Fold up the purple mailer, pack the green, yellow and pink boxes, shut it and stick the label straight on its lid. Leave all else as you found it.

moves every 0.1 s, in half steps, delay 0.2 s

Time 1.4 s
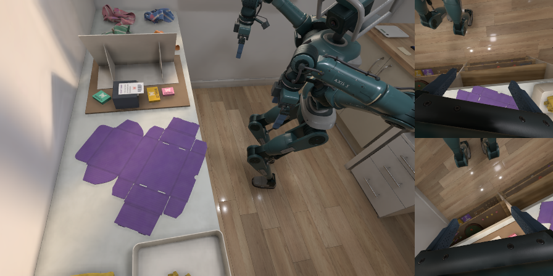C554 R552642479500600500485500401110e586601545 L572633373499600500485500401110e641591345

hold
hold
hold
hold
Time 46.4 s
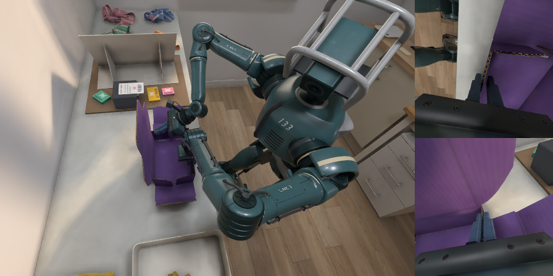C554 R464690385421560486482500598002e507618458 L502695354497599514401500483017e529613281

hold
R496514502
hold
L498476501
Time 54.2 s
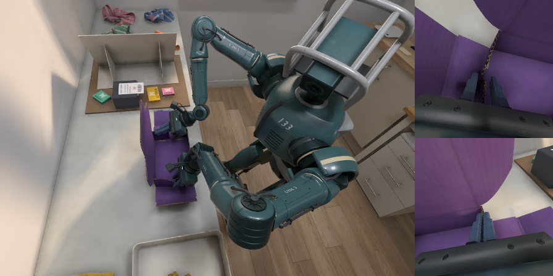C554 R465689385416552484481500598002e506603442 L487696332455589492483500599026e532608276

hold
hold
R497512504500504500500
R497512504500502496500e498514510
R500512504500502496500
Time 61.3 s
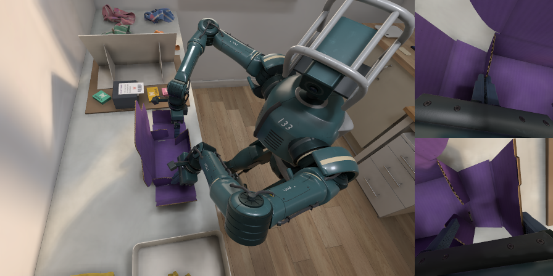C554 R485692397497600499483500599110e512617466 L485696333451586491483500598002e532608278

R531500490500500491500
R520498495
R491494504499500507500
R461486517498500519500
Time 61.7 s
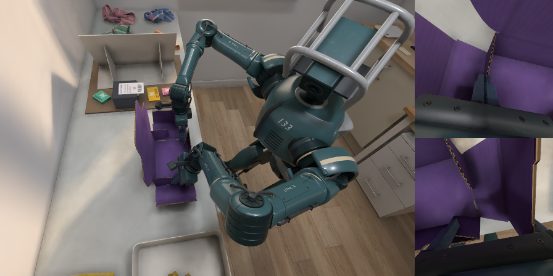C554 R492692394504600501483500599110e510617463 L485696333451587491483500599002e532608278

R449472536495500527500
R451456550495500531500
R455436562494500534500
R455424568495500531500
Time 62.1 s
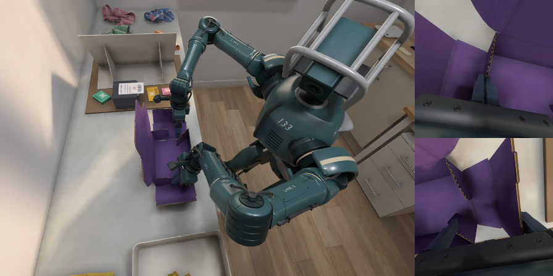C554 R484688398490599498483500599110e513616467 L485696333451587491483500599002e532608278

R454434580496500533500
R452456588496500533500
R450482593496500529500e573528563
R451502595496500524500e566532550
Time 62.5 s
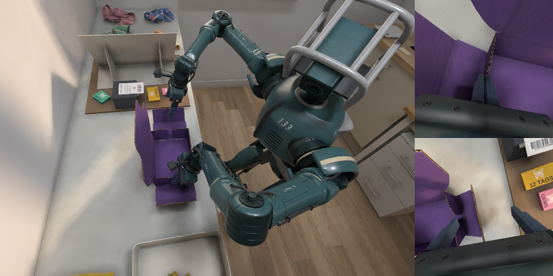C554 R474674413466594494483500598110e526615481 L485696333451587491483500598002e532608278

R461530581498500519500
R472546562499500512500
R487536533
R494514512501502502500
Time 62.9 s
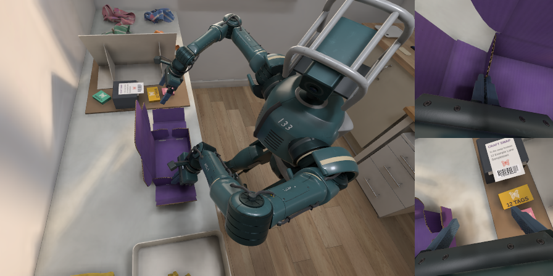C554 R465677431452587491482500598110e539622493 L485696333451587491483500598002e532608278

hold
hold
R504512471500500500460
R509522440500500500460
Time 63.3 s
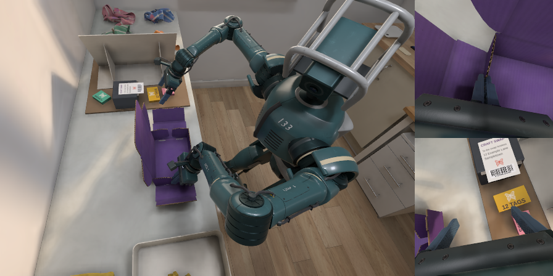C554 R463680434451587492483500599110e541624494 L485696333451587491483500598002e532608278

R511518426500500500460
R510506429e453478467
R511494430
R511482430
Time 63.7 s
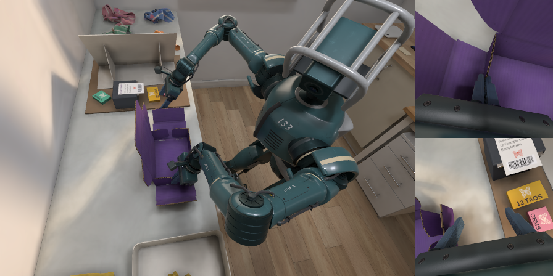C554 R465683422451587492483500599083e534623490 L485696333451587491483500598002e532608278

R512474428
R511472426
R512474423
R510480424
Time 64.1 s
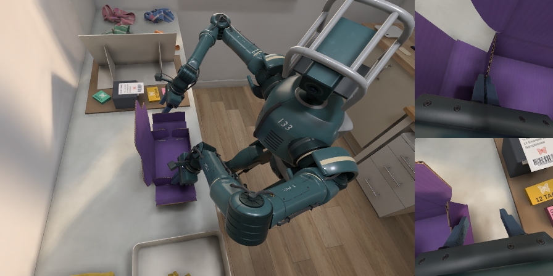C554 R468680409451587492483500599065e525618482 L485696333451587491483500598002e532608278

R512490428e459478442
R510498429e460480441
R510508438e466490448
R509518445e470500452
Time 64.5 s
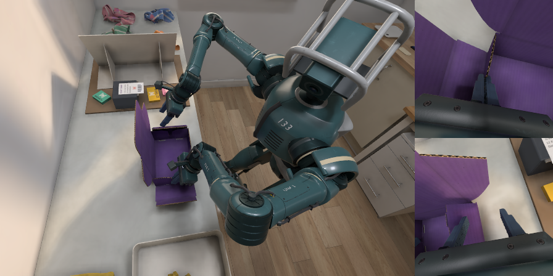C554 R471676392451587492483500599065e516613470 L485696333451587491483500598002e532608278

R506526457e476506460
R504530467
R503530479
R501530488
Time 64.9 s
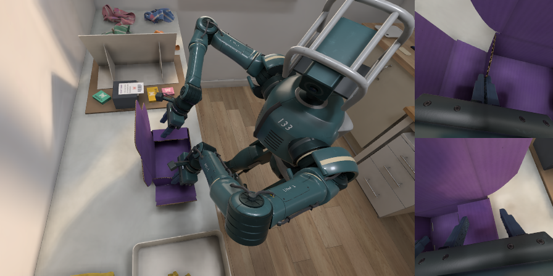C554 R473680381451587492483499599065e509612459 L485696333451587491483500598002e532608278

R501534497
R501536502
R500540509
R497540517
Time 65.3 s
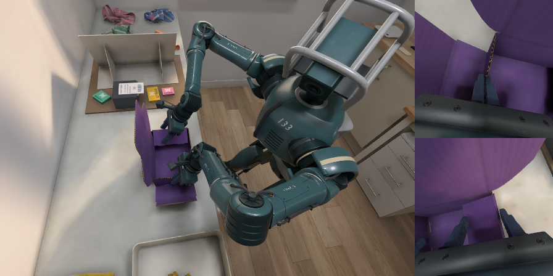C554 R473686379451587492483500599065e507615456 L485696333451587491483500598002e532608278

R495540527
R494536529 L500500500
R496530520e503510512
R500520509
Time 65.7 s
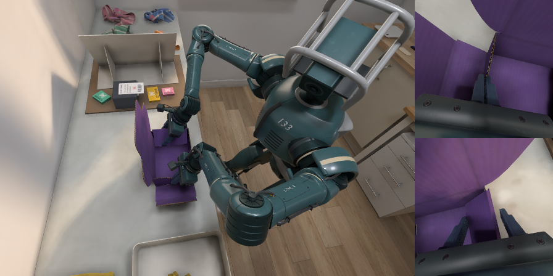C554 R472694383451587492483500599066e507620458 L485696333451587491483500598002e532608278

R500510500
hold
hold
hold
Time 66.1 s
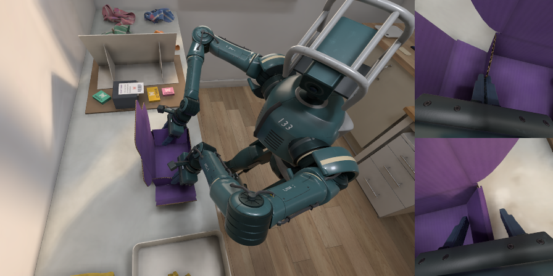C554 R472698385451587491483500599066e507622459 L485696333450586491483500598002e532608278

R498502501500500500460
R498502501500500500460
R498502501501500502460
R498502501501500502460
R499502503500500500466
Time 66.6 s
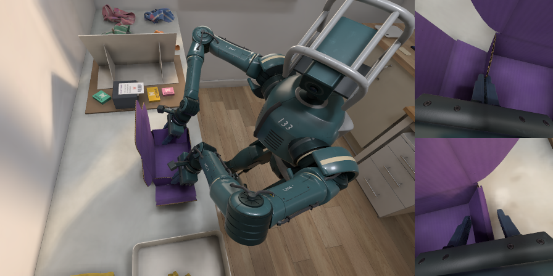C554 R472698385451587491483500598051e507622459 L485696333450586491483500598002e532608278

R499502503
hold
hold
hold
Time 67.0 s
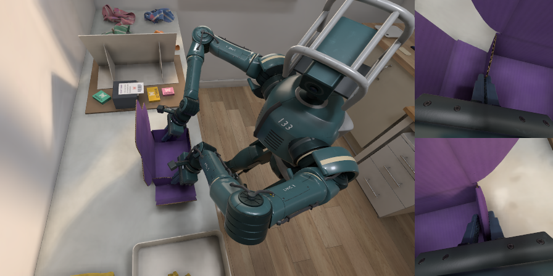C554 R472698385452587492483500599017e507622459 L485696333450586491482501598002e531608278

hold
R501500497501502502497
R500500496501502502497
hold
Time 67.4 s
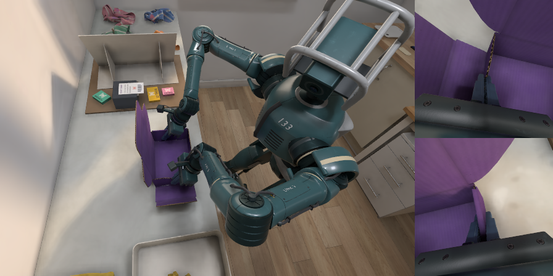C554 R472698385452587491482500598010e508622460 L485696333450586491483500599002e532608277

hold
hold
hold
hold
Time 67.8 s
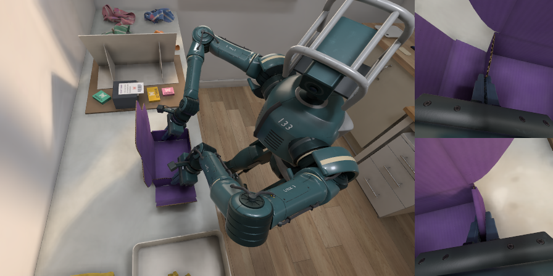C554 R472698385452587491482500598009e507622460 L485696333450586491483500599002e532608277

hold
L501500502501498497540
L501500502501498497540
L501500502499498498540
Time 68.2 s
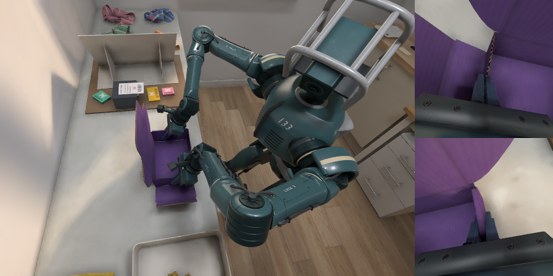C554 R472698385452587491482500598009e507622460 L485696333450586491483500599002e532608277

R500500500 L499500503500500500540
L500500500500500500540
L500500500500500500534
L500500500
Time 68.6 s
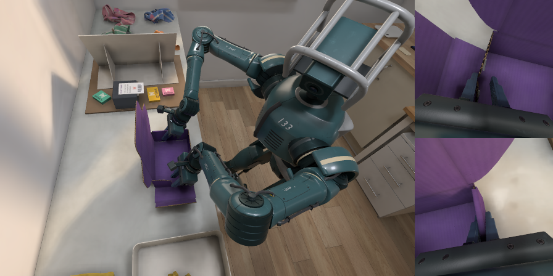C554 R472698385451587492483500599008e507622459 L485696333451587491483500598032e532608278

hold
hold
hold
L509476500
